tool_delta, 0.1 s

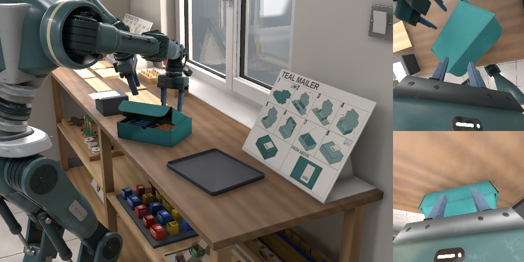R -100 591 1783, -8 98 -18, 90 -1 -44, 58. L -214 473 1654, 21 95 25, 0 26 -97, 46. Base. Camera 669, 0 36 93, 100 1 0

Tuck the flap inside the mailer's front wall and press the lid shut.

R500500501500500500500 L509508505509498523500
